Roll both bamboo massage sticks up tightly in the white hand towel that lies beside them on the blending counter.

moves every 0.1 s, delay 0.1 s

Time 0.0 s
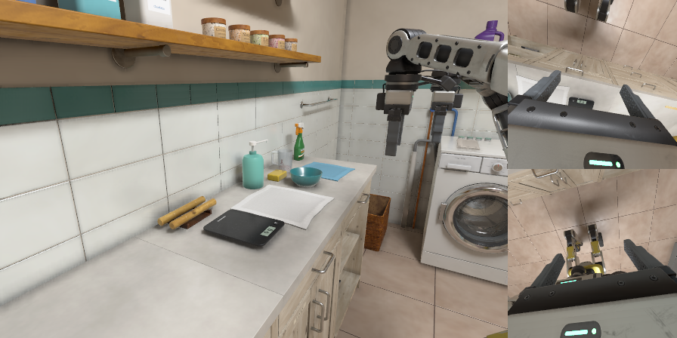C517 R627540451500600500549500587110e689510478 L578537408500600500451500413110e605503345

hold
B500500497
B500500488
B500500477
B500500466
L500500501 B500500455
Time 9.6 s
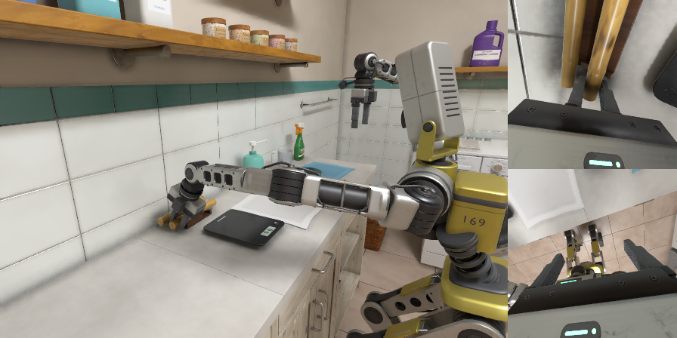C517 R595540514500600500559500581110e660510534 L435609458459588523577547458026e518558405

L500500500
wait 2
L503487499
L509475498
L523472500499500498500
L536478504498500496500
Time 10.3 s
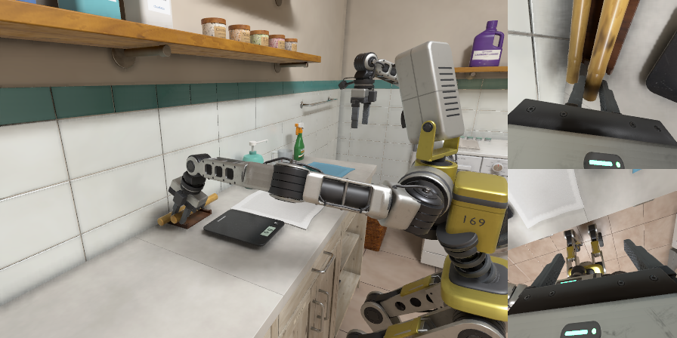C517 R595540514500600500559500581110e660510534 L438603458459588523577547457026e519555403

L545487513497501494500
L549495521496501492500e506482499
L551499525495501491500
L551500526495501491500
L551501525495502491500
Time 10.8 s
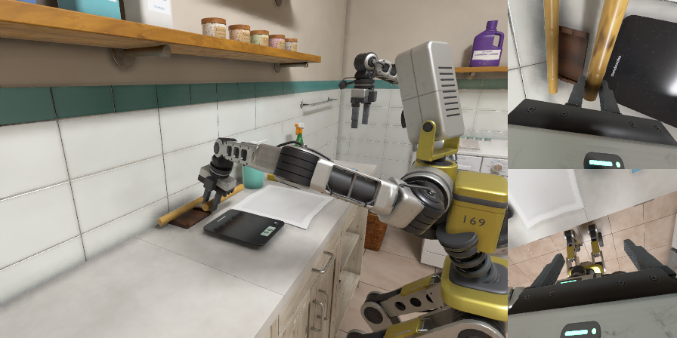C517 R595540514500600500559500581110e660510534 L464598467470594516582534453026e522544398

L551502525495502491500
L551502525495501491500
L550502525496501491500e505491520
L550502524496501492500
L550502524495501492500
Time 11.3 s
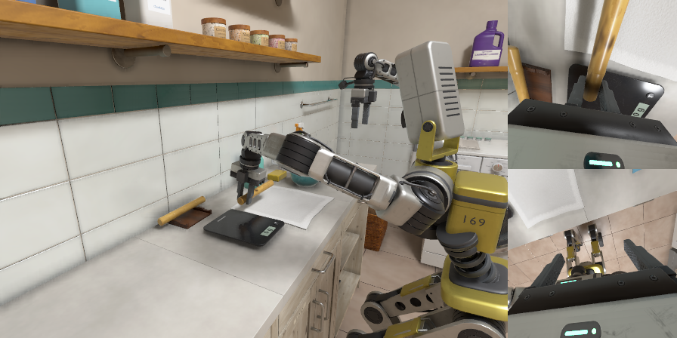C517 R595540514500600500559500581110e660510534 L492599480486599508584516449026e524539407

L550502525495501491500
L547505524496501491500
L534515517497501494500
L519526509499501497500
L507528503500500498500e498508505
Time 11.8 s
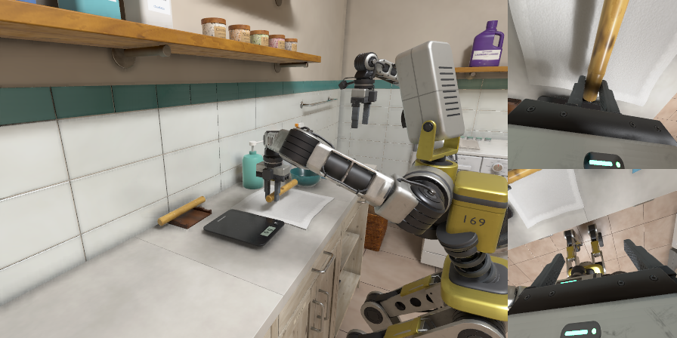C517 R595540514500600500559500581110e660510534 L515604491499600500585501447026e527539420

L502523500
L500512500
hold
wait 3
L500500500
hold
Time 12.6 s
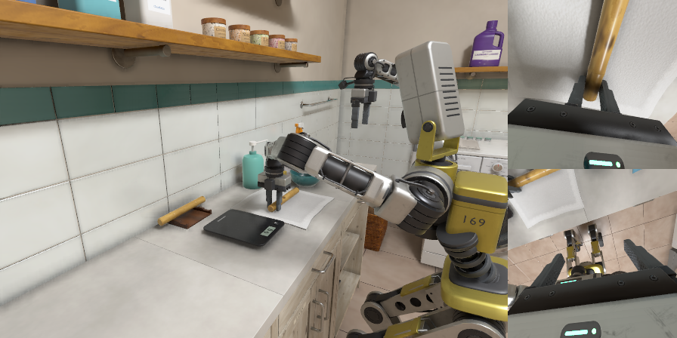C517 R595540514500600500559500581110e660510534 L516612491500600500585500447026e526542421

hold
L499500500500500500513
hold
hold
hold
L499489499
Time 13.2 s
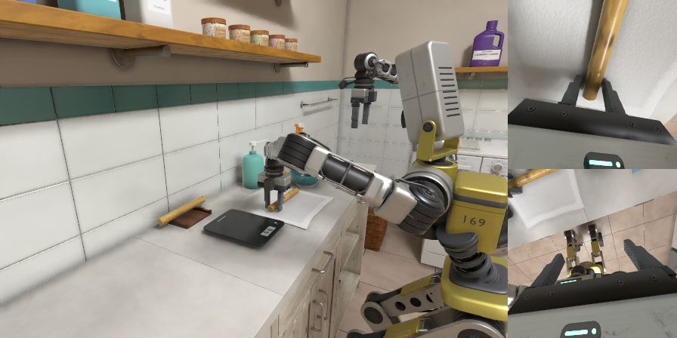C517 R595540514500600500559500581110e660510534 L516612491500600500585500447039e526542421

L496470497
L484464493502500503500
L467477487504499508500
L454489483506499511500
L449495480507499512500
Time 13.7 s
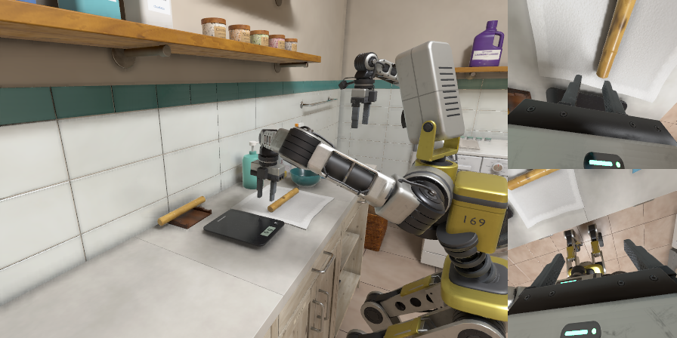C517 R595540514500600500559500581110e660510534 L506600487492600504585509448039e526538416

L447496479507499512500
L446497479507499513500e497502476
L446498479507499513500
L447497479507499512500
L447497478507499512500
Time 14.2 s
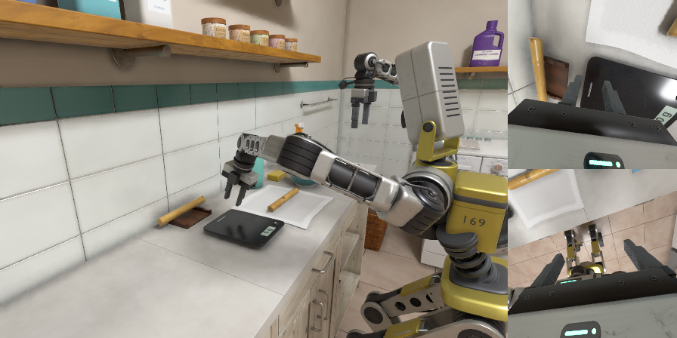C517 R595540514500600500559500581110e660510534 L476598476470594517580535452039e524540403

L447498478507499513500
L447499479507498513500
L447499479507498512500
L447500479507499512500
L447501479507499513500e496514496
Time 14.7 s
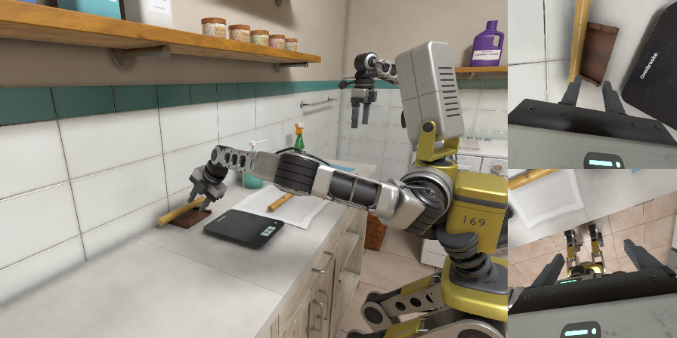C517 R595540514500600500559500581110e660510534 L447597465449581528571558460039e521547394

L459502483505499510500
L481501492
L496500499501500501500
hold
L501500501
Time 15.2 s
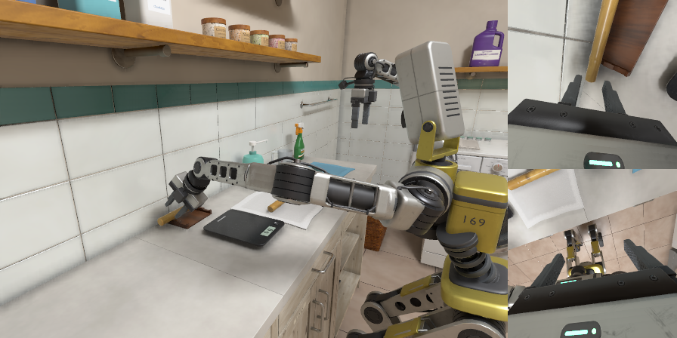C517 R595540514500600500559500581110e660510534 L433597459440573533564568465039e520552393

hold
hold
L501500501
L501500502
hold
hold
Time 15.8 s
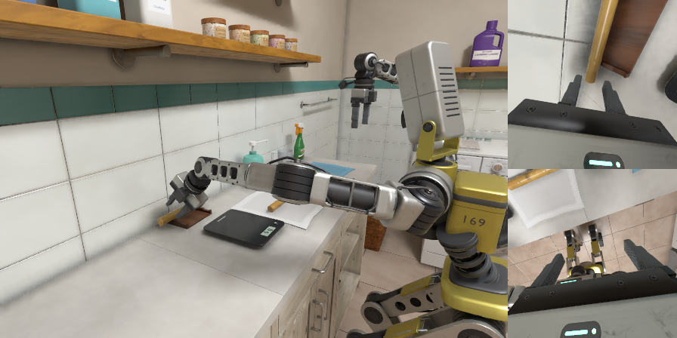C517 R595540514500600500559500581110e660510534 L433597460440573533564568465039e520552393

hold
L488515506
L477528512
L477529512
L484519509
L492510504
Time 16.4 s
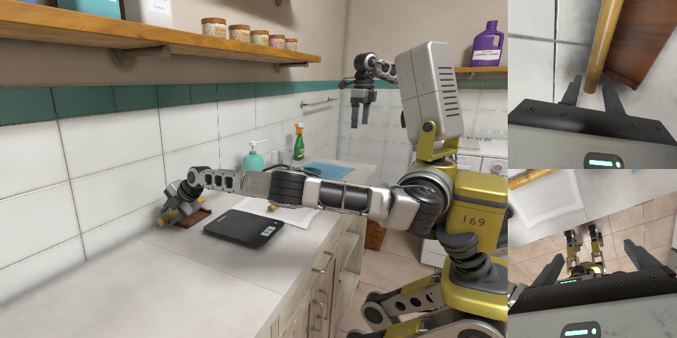C517 R595540514500600500559500581110e660510534 L426606464441574533565568465039e518559404

L497504501
hold
L500500500500500500461
hold
hold
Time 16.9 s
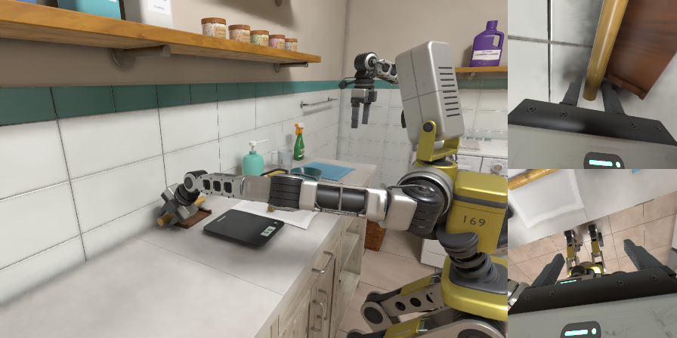C517 R595540514500600500559500581110e660510534 L424609465440573533564568465027e518563408

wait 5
L500500499
hold
hold
hold
R498509503499508500491 L503488498
R496518507498515499483 L509475498
R496521508497517499500e500508510 L524471499499501498500
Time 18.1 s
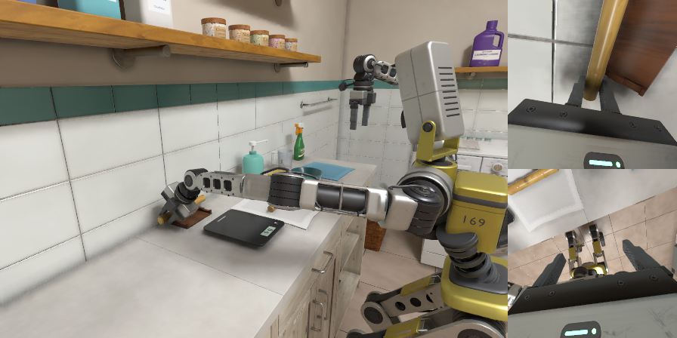C517 R594542515500600499566501576093e660511534 L425605464440573532564568465027e518561407

R495520507497518500491e499510512 L539477501498501496500
R495520507498518500500e500509511 L549487506496500493500
R495520508498518500492e500509511 L555494512494501489500
R495521508497518499500e499512513 L557499515493501488500
R496521508497517499491e498513514 L557500515494501488500
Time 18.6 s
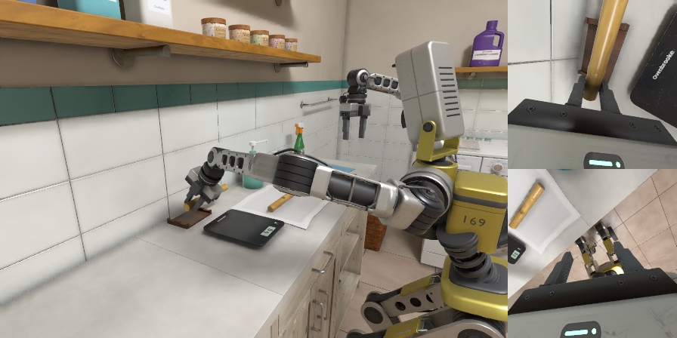C517 R592554519500600494587503549076e660515540 L449597467450582528571557459027e521547395

R495520508497517500500 L557501514494501488500
R495520507497518500491 L557501514493501488500
R495520507498518499500e501509508 L557502515493501488500e505486511
R495520508498517499492e499512511 L558503516494501488500e506487513
R495520508497517500500 L557503515494501488500
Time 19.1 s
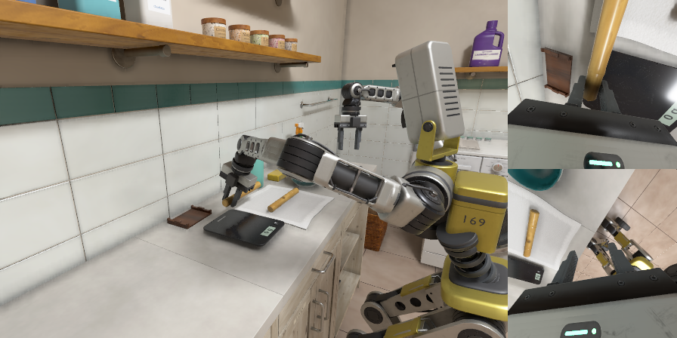C517 R589565523498599489598504517050e659521546 L480598474469593517580536452027e524540397

R495520508497518500494 L557502515494501488500
R495520507498518500500 L557502515494501488500
R495520508498518499500 L557503514494501489500
R495520508497517499500e500513509 L557503514493501489500
R494520508497517500500e500514510 L554505513494501489500e506495523
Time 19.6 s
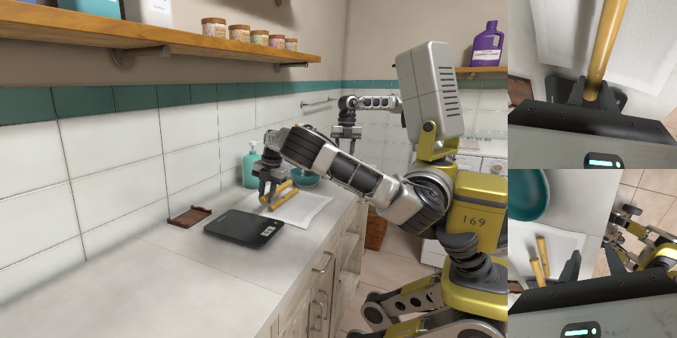C517 R586576528495599485599503483044e660526550 L511599481489599506584512448027e526535406

R495520508497518500500 L539515510496501491500
R495520507498518500500 L522526505498501495500
R494521507498517499500 L509529502
R495519508497516499500e499513508 L502523501500500499500
R497511505498510500500e501511507 L499512500
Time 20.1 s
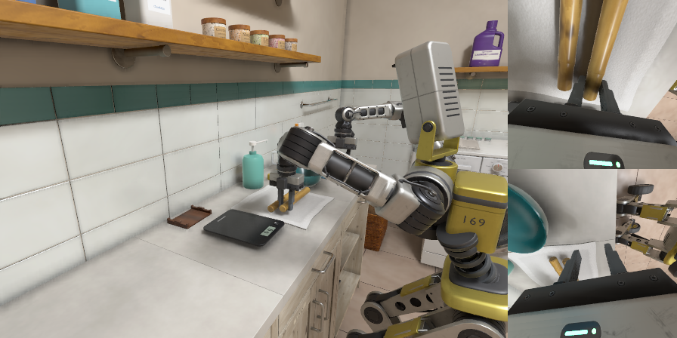C517 R584588532491598483588500452044e660531553 L526610485500600500584500446027e526537415

Re501505503 L499504500
L500500500
hold
L500500500500500500510
hold
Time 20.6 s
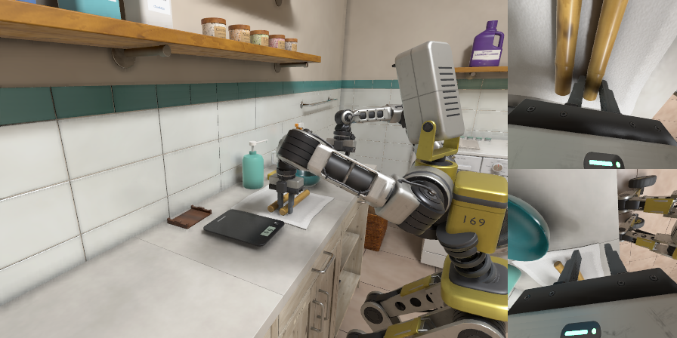C517 R583589533489598482585500447044e660534555 L526612485500600500584500446027e526538415

hold
hold
R499502498 L500497500
R491511487501501501500 L502482499501500500500
R482521475 L505469496503500498507
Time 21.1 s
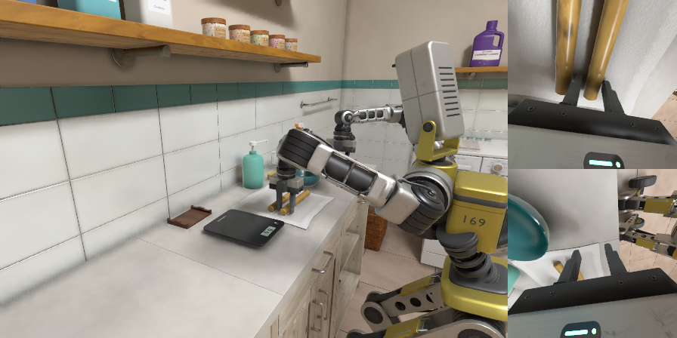C517 R582590532489598482585500447044e660534555 L526611485500600500584500447037e526538415

R478525469501500502500 L513476490508500495500
R477525468e468493492 L521493484512500493500
R477525468501500502500 L527505480511500495500e497503461
R479525471501500502500 L529511480509500498500e500502468
R485525479501500502500 L526519484505500500500e500502480
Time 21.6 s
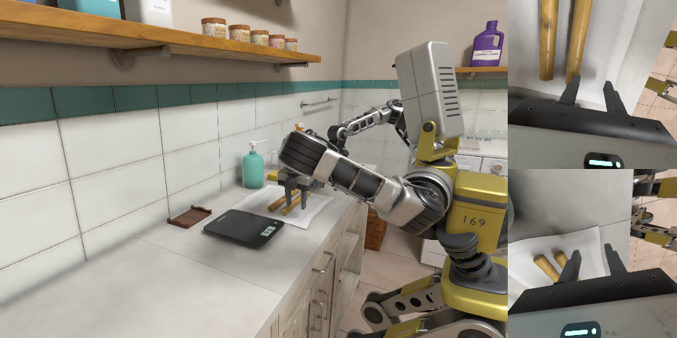C517 R571602517487598484584503447044e643531552 L534603478508599515585502447044e525537399

R490524487 L519524488503500501500
R495519494 L510521494
R499513498 L504515498
R501506500 L501507500
hold
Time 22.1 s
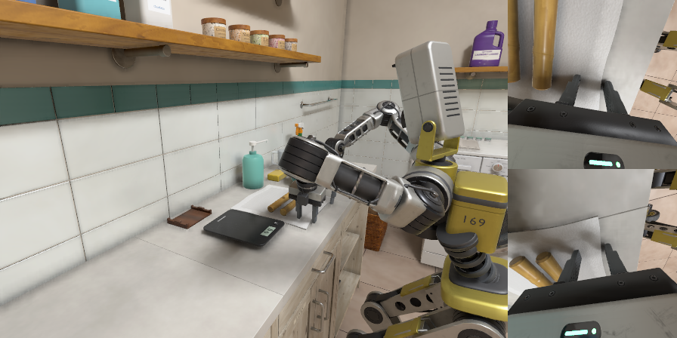C517 R566613510484598486584506447044e634533550 L543613473507598521584506447044e524539394

L500504499
hold
R500503500500500500460 L500504499499500500460
R501503500500500499460 L500504499499500500460
R501503500499500499490 L500504499499501500460
R502504500499500499495 L501504499499501499492
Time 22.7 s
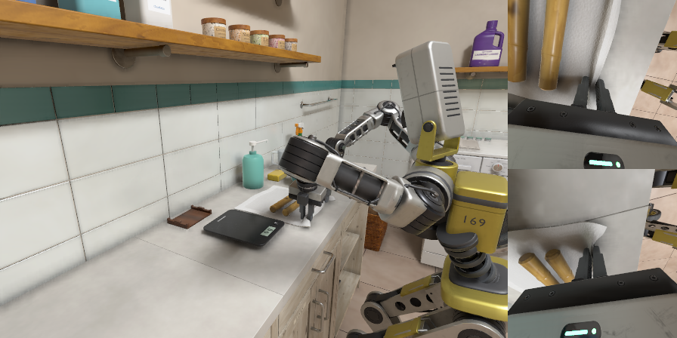C517 R566613510484598486584506446014e634532550 L543613473506598521584507447005e524538394

L501505499499500499495
hold
hold
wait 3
R504499499 L504500497
R508495496 L508496494
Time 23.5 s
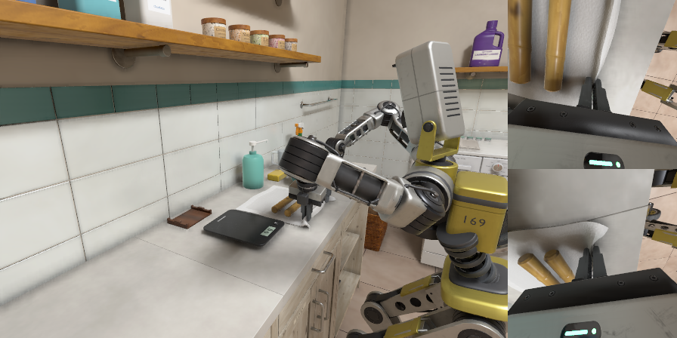C517 R566613510484598485584506446004e634533550 L543613473506597522584507447005e524539394

R515494491 L514494491
R521495488 L520495487
R524497486 L524497485
R524498485 L524498485e506491495
R522498487 L522498486
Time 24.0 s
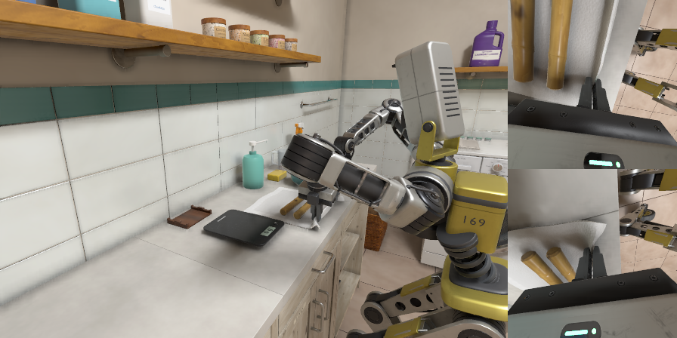C517 R575611505484598485584505446004e639530550 L551611468506598521584506447005e526537391

R519498489 L519498488
R511499494 L511499493
hold
R500500500
hold
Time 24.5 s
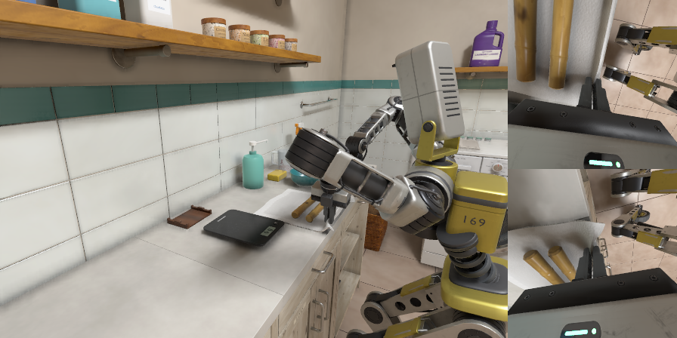C517 R582610500484598485584505446004e643528550 L559610463507598521584506447005e528534389

hold
hold
R496489503499500497500 L496489503498500497500
R491478506497500494500e500499499 L491478506496500494500
R486476509496499493500 L485476509495500493500
R481479511496499493500 L481480511495500493500
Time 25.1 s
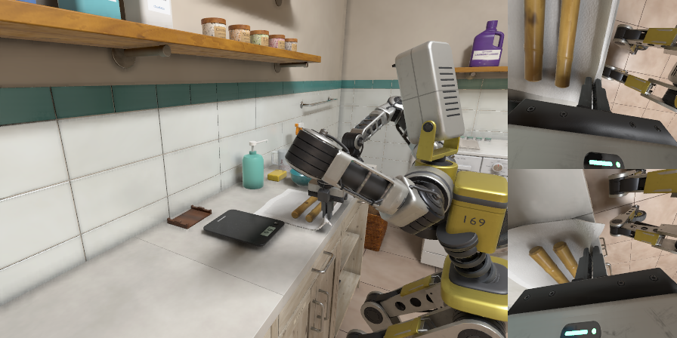C517 R581605501489598483584500446004e643528550 L557605464511598518584500446005e528534388

R478488514495500493500 L478488513496500493500
R476497515495500493500 L476496515496500493500
R477502514496500493500 L476501515496500493500
R479503513497500494500 L478503513496500494500e495506518
R481503511497500495500 L482504511496500495500e497504517
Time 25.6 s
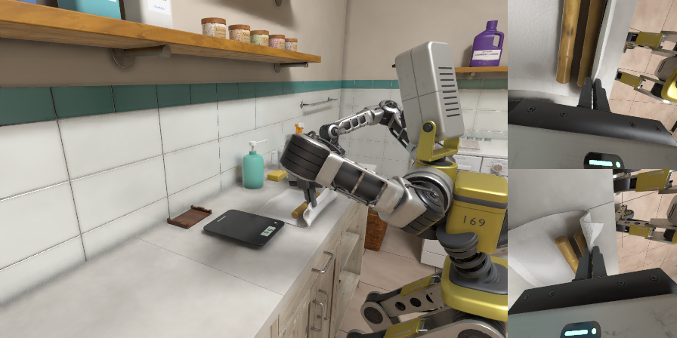C517 R569600509502597474584484448004e633532550 L545600471524597510583485447005e525538395

R484503510497500495500 L484504510497500495500e497505515
R485504510497500495500 L484504509497500495500
R485504509497501495500 L485504509497500496500
R485504510497501495500 L485504509497500496500
R486503509498500496500 L486503508497500496500
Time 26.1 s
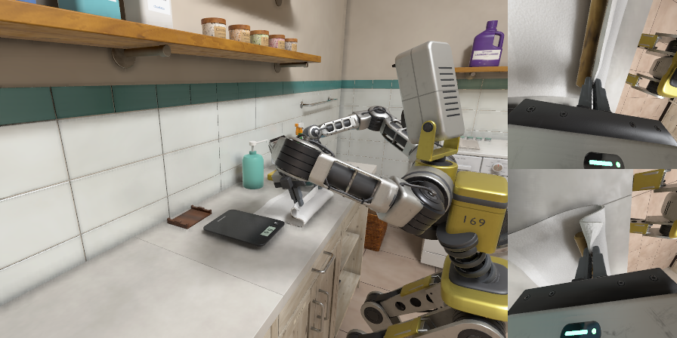C517 R560602514511594468581473448004e623538548 L536602477533594504581474448004e523541404

R491502505 L491502505
R497501502500500499500
hold
hold
L500500500500499499500
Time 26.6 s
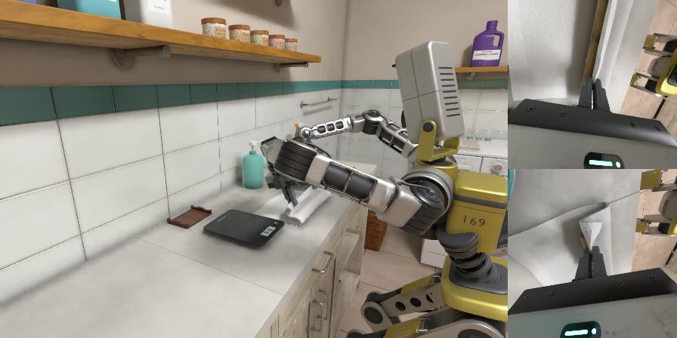C517 R556602517514593466580469449004e618541547 L532603480536593501580470449004e523543408

R500500500500500500526 L500500500500500499526
hold
hold
hold
hold
